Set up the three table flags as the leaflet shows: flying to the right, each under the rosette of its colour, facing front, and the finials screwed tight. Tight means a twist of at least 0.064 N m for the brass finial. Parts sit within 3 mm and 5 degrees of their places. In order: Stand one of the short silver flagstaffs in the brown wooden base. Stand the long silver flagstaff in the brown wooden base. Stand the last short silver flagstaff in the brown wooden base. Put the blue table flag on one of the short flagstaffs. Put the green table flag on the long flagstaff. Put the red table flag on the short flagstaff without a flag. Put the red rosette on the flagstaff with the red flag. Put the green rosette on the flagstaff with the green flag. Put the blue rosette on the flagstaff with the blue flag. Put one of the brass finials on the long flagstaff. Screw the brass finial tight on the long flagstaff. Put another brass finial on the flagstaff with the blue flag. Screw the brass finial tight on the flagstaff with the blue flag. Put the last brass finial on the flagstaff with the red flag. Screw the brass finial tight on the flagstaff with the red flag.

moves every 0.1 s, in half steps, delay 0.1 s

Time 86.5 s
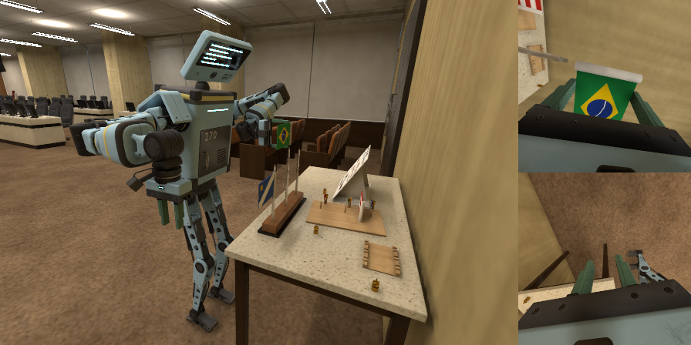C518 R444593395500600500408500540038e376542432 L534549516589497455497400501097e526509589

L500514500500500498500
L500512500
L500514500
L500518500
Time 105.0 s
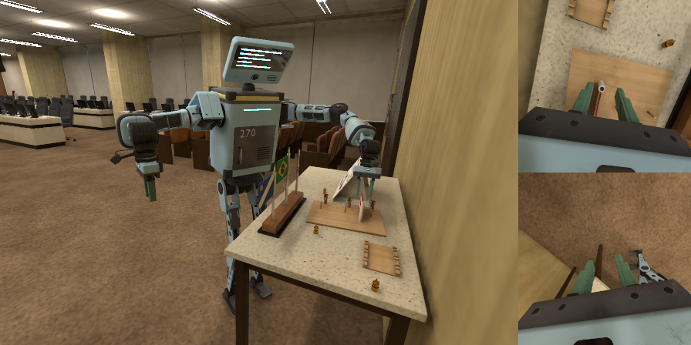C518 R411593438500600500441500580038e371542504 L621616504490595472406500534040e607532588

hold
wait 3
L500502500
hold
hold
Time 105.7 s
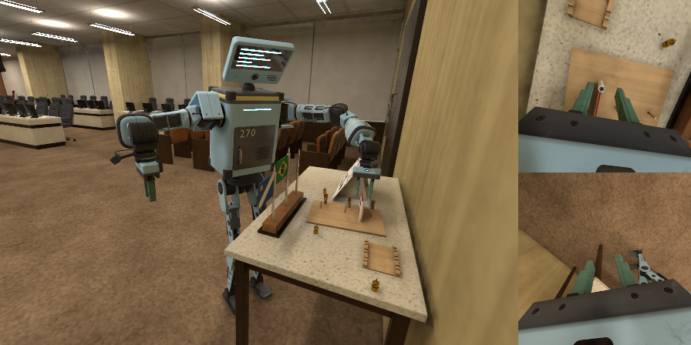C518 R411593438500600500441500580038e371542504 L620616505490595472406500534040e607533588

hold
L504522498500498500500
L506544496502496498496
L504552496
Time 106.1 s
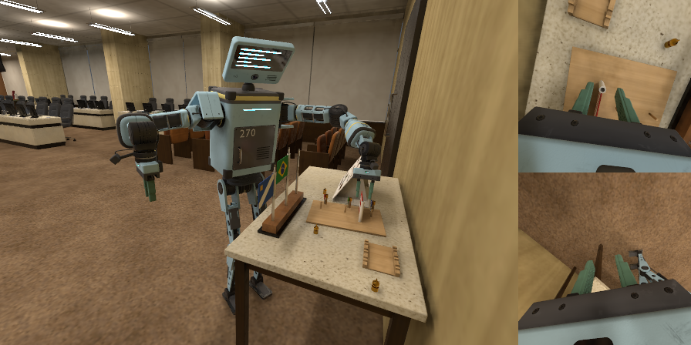C518 R411593438500600500441500580038e371542504 L621621504491596472405500532039e606536586

L502544496500500500496
L500536500500500500496
L500526500500500500495
L500512500
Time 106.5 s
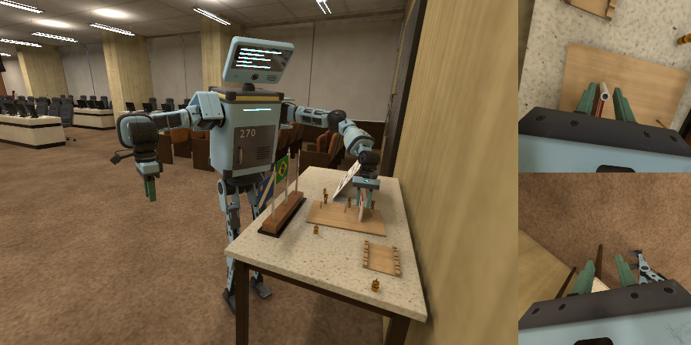C518 R411593438500600500441500580038e371542504 L621629504491596473405500532030e605542584

L500504500
hold
hold
L500500500500500500496
hold
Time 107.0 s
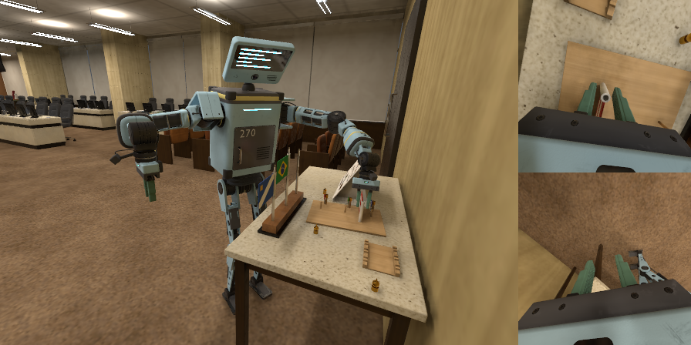C518 R411593438500600500441500580038e371542504 L621629504491596473405500532026e605542584

L500500500500500500496
hold
L500500500500500500496
hold
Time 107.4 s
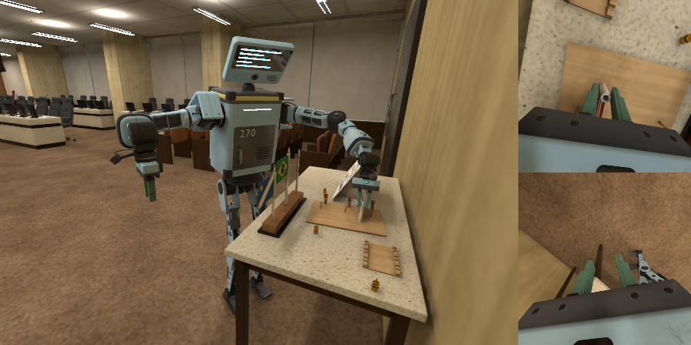C518 R411593438500600500441500580038e371542504 L621629504491596473405500532022e605542584

L500500500500500500496
hold
L500500500500500500496
hold
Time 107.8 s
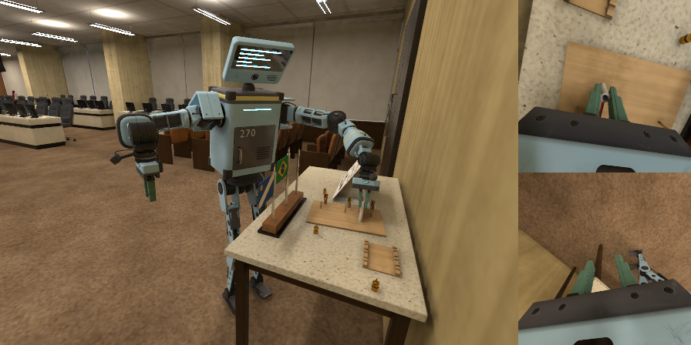C518 R411593438500600500441500580038e371542504 L621629504491596473405500532014e605542584

L500500500500500500496
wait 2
L500492500
L500482500
L500466500
L500454500
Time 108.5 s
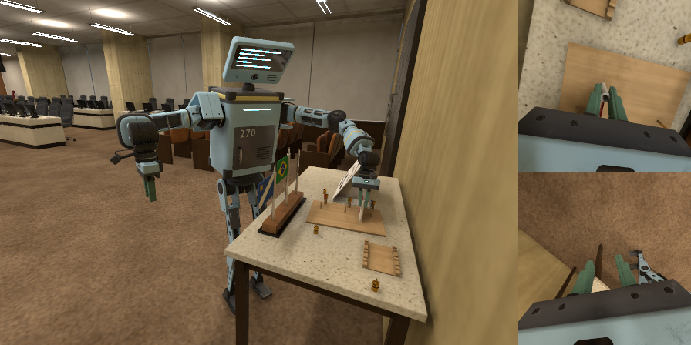C518 R411593438500600500441500580038e371542504 L621626504491596473405500532014e606539585

L500442500e506454508
L500438502
L500446500
L500462500
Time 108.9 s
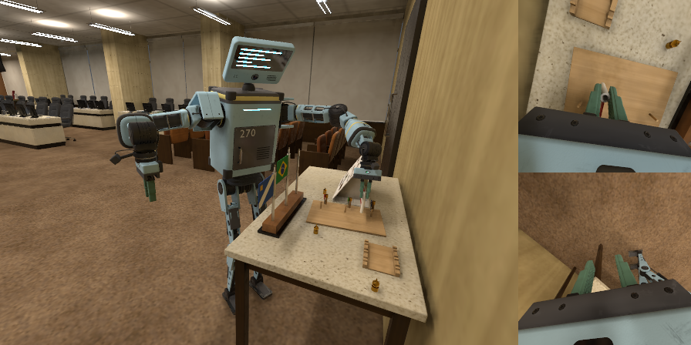C518 R411593438500600500441500580038e371542504 L621614504491596472405501532014e607530587

L500480500
hold
hold
L492492506500510498500
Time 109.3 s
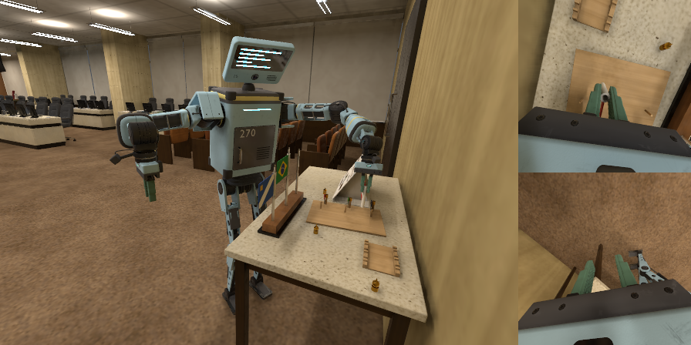C518 R411593438500600500441500580038e371542504 L621610504491596473405500532014e607529587

L482484514500522498500
L468472526500540500500
L456462537500558500500
L447454543500566500500
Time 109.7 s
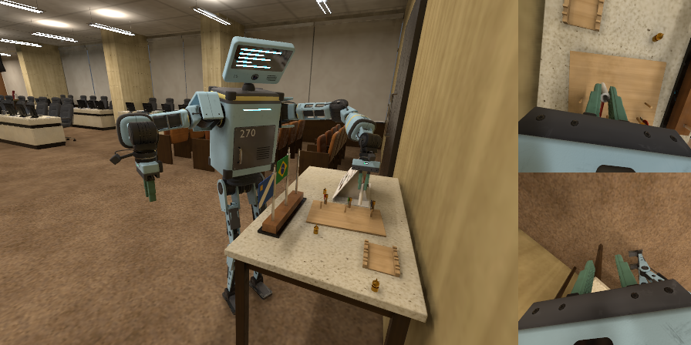C518 R411593438500600500441500580038e371542504 L617607507487596475412501548014e609527590

L443452545502572502500
L443452547502574502500
L443452547502572500500e506474520
L445450547500572500500e502472518
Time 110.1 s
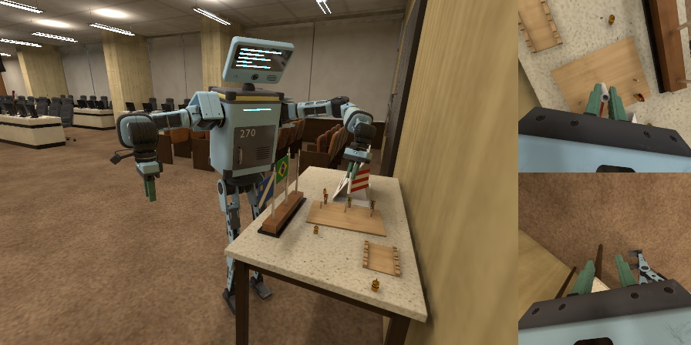C518 R411593438500600500441500580038e371542504 L604596517475596486454501589014e612520599

L445452549502572502500e500476514
L445450547502572502500
L445454549502574500500
L449452547502572500500
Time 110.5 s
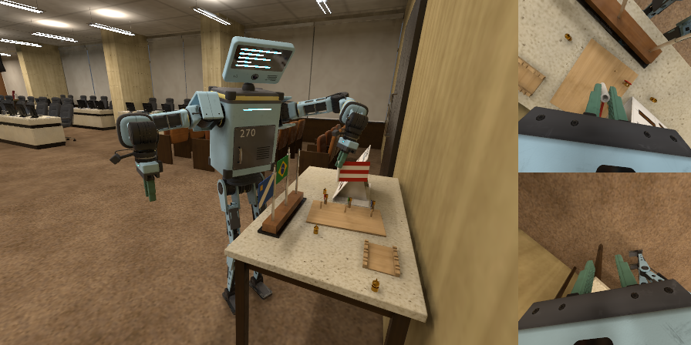C518 R411593438500600500441500580038e371542504 L593586526471596499499501600014e612517601

L449450547502572500500
L447452547502574500500e492472500
L449452547502574500500e490470498
L449452547502572500500e490472498
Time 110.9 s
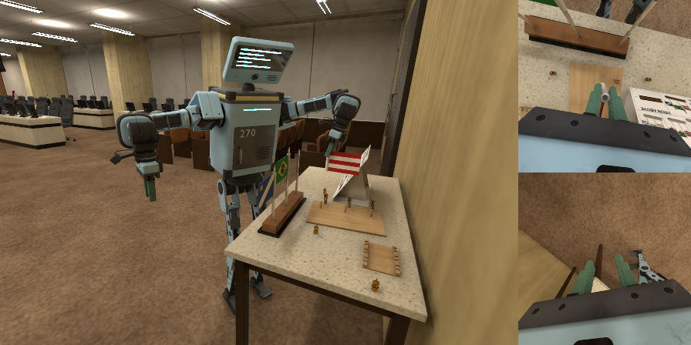C518 R411593438500600500441500580038e371542504 L581575537477596516557500582014e611510602

L451450547502572502500e490474498
L451452545502572500500e488474496
L451452543502570500500e486474494
L451452543502572500500e484472492
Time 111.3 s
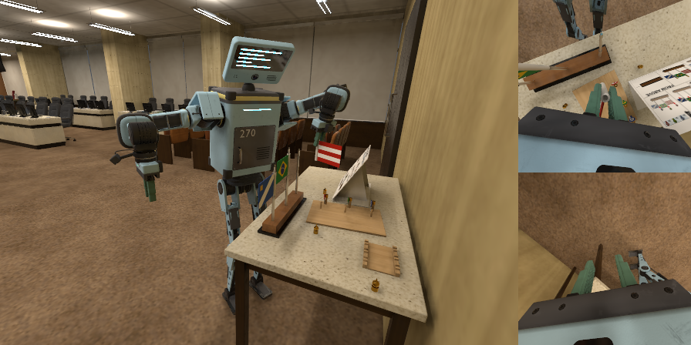C518 R411593438500600500441500580038e371542504 L570564547489596526591500541014e608504602

L453452543502572500500e484474492
L453452543502572500500e484472492
L454454541502570500500e482472490
L460466536502562500500e484478490
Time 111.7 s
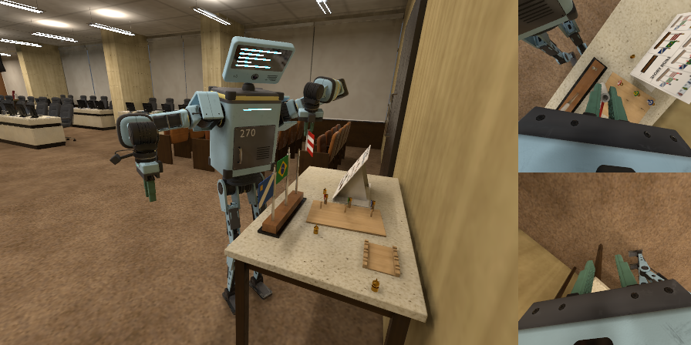C518 R411593438500600500441500580038e371542504 L559554556504596529599500487014e605498600

L466476528500550500500
L480502518502530500500
L494522508
L500520500
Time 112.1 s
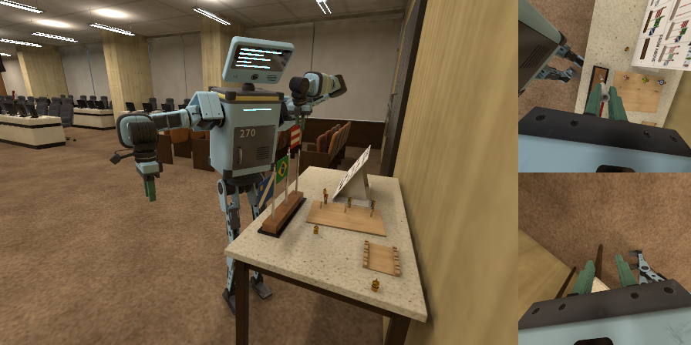C518 R411593438500600500441500580038e371542504 L553550561513595527591499458014e603496598

L500508498
L500502500498500500500
hold
L500500500
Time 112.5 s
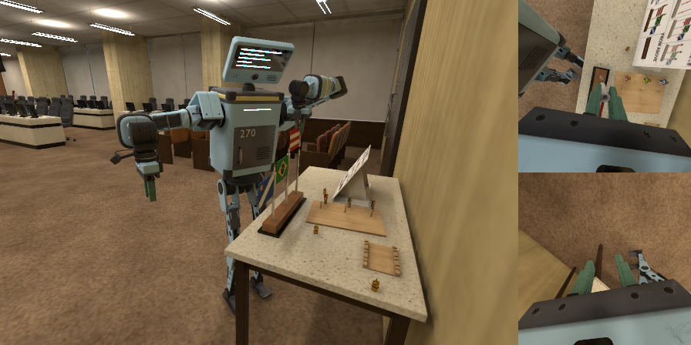C518 R411593438500600500441500580038e371542504 L553553561513596527590499457014e603498598

hold
L500502500
L504506508498498502500
L508510514498498504500
L506512512498498504500
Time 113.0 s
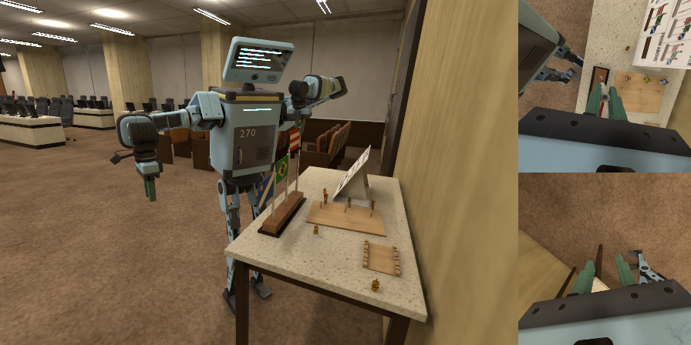C518 R411593438500600500441500580038e371542504 L553554562513596526591500458014e604498598

L504514506
L500512500
L500510498
L500510500
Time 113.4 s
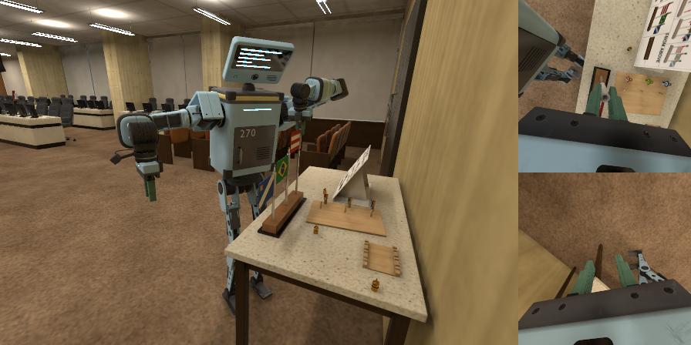C518 R411593438500600500441500580038e371542504 L554557564511596525591501459014e606501600

L500510502
L500510500e498498500
L500510500
L500510500
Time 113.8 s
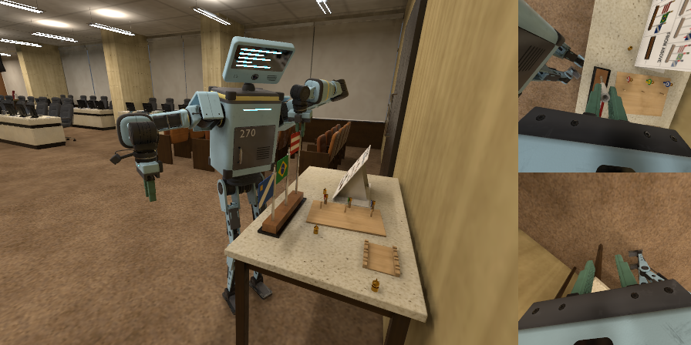C518 R411593438500600500441500580038e371542504 L554559564511596525591501459014e606501600

L500512500
hold
hold
hold
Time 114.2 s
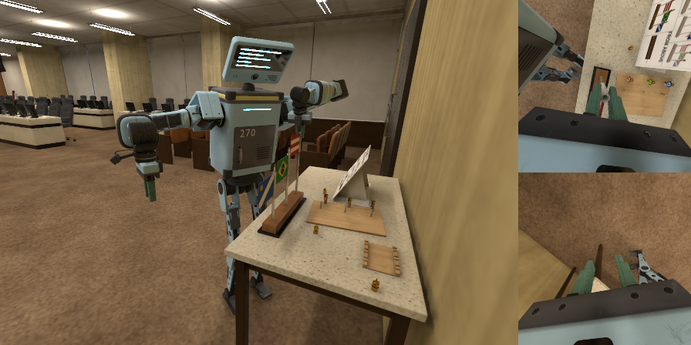C518 R411593438500600500441500580038e371542504 L554560564511596525591501459014e606502600

hold
L500506500
L500516500
L500530500
L500540500
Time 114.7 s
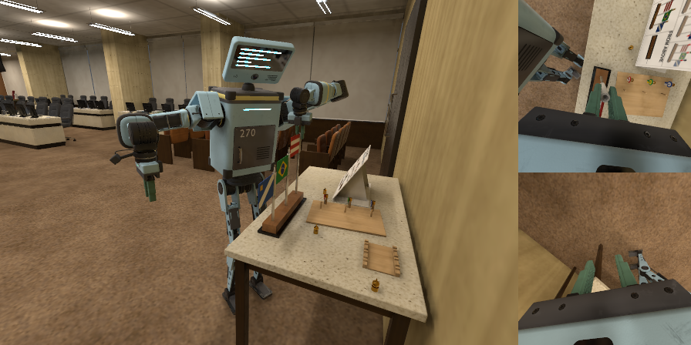C518 R411593438500600500441500580038e371542504 L554562564511596525591501459014e606502599

L500548500
L500552500e504520488
L500554500e502520488
L500552500
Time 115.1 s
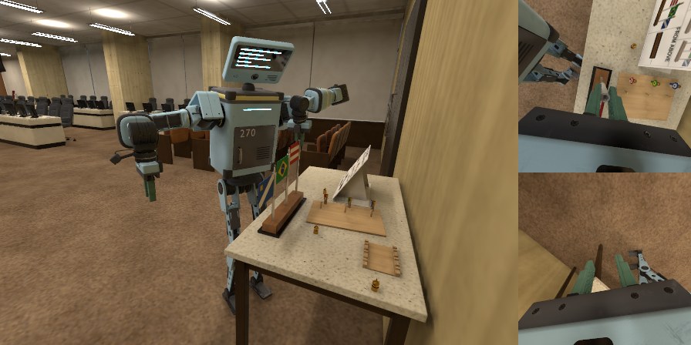C518 R411593438500600500441500581038e371542504 L554574564511596526591501459014e608509596

L500552500
L500554500
L500546500
L500536500
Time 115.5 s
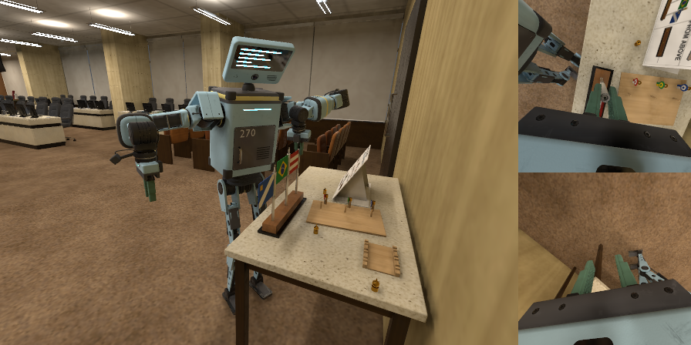C518 R411593438500600500441500580038e371542504 L554585564511596526591501459014e608515594

L498526500
L500518500
hold
L500504500
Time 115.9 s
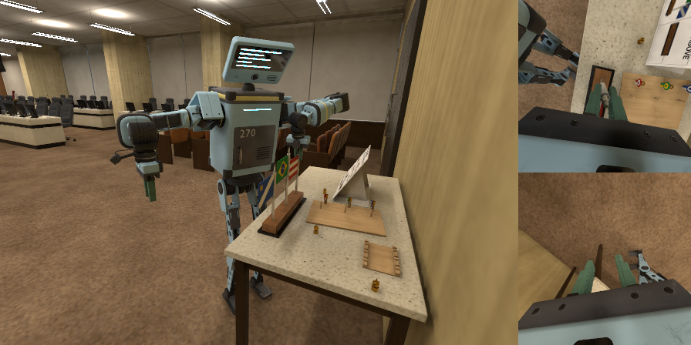C518 R411593438500600500441500580038e371542504 L554590564511596526591500459014e608517593

hold
hold
L500504500500500500522
hold
hold
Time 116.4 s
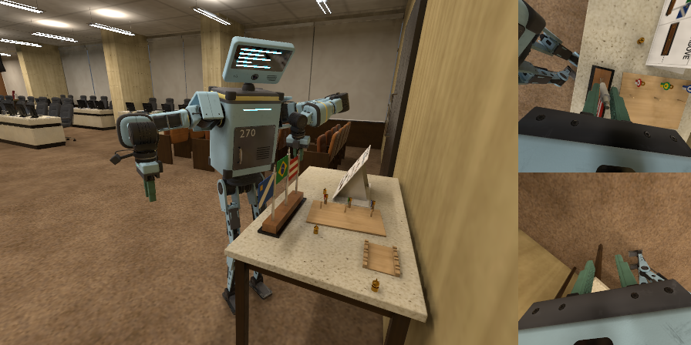C518 R411593438500600500441500580038e371542504 L554590564511596526591500459027e608517593

hold
hold
hold
L500488500e500486504
L500472500e498478508
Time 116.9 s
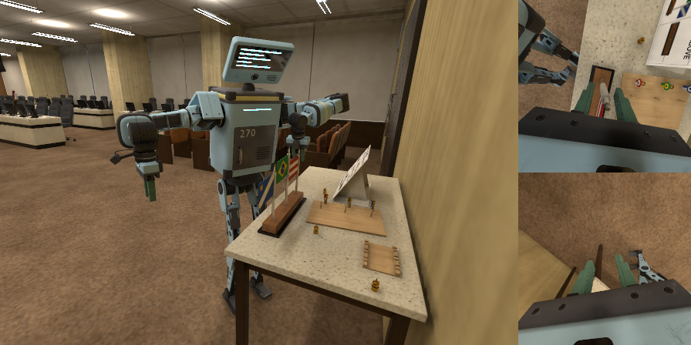C518 R411593438500600500441500580038e371542504 L554590564511596525591500459036e608517593

L500450500e498470512
L502430500e498462518
L504424500500494500500e500460522
L510428496498488500500e500464526
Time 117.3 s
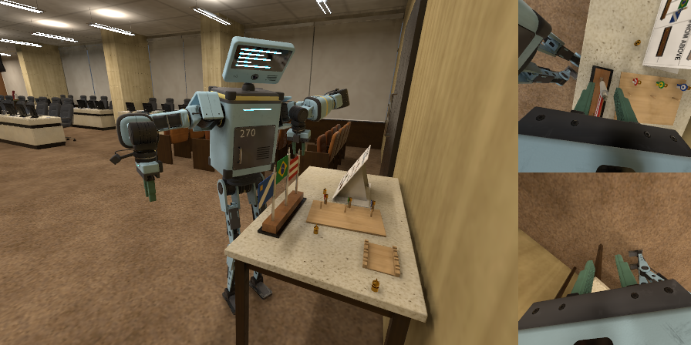C518 R411593438500600500441500580038e371542504 L554578564511596525591500459036e608509597

L522450492498472502500e508480534
L536470488498454502500e516492542
L546490487496440500500e519504544
L550500483494432500500e521510546
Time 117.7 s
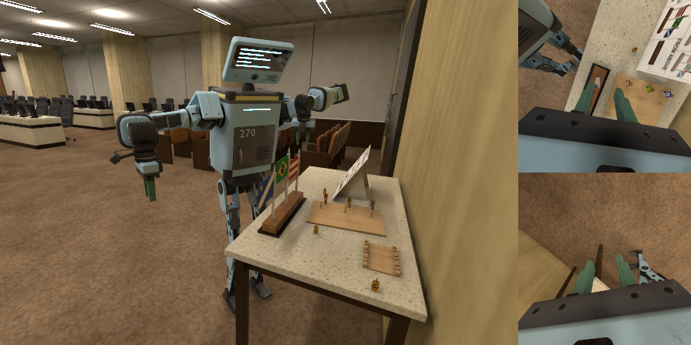C518 R411593438500600500441500580038e371542504 L559569562505597525598501478036e609506603

L548506483494430500500e519510546
L544512485494430498505e516512540
L538524484494430498500e514514534
L532536486494430498503e512516530
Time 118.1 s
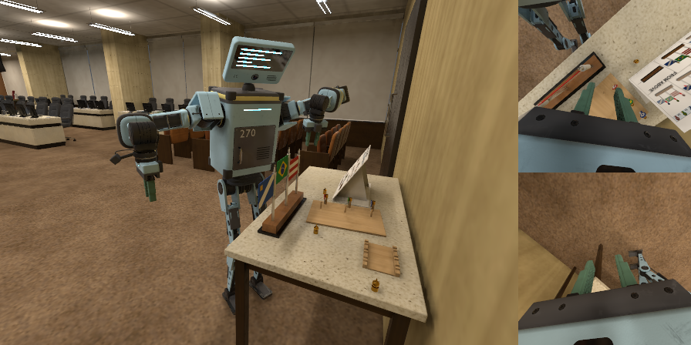C518 R411593438500600500441500580038e371542504 L569570559493598521596500530037e613509612

L526548488494430496500
L520552490494430494500
L516556492496430496500
L518556492496430496503e508518514
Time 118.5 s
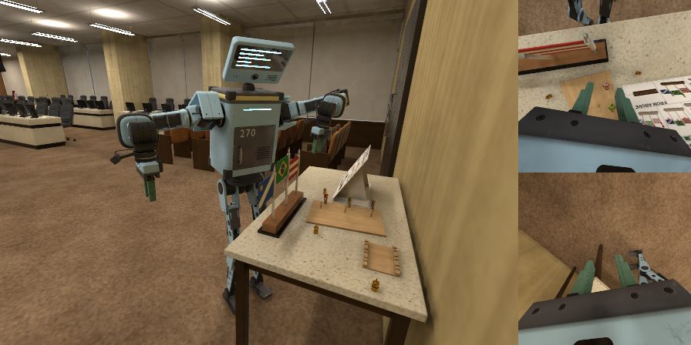C518 R411593438500600500441500580038e371542504 L576581556487599510562500579040e616514619

L520556490496430494500e506514512
L520556490498428494500e506518508
L518556492498428494500e504516504
L520558492498430494503
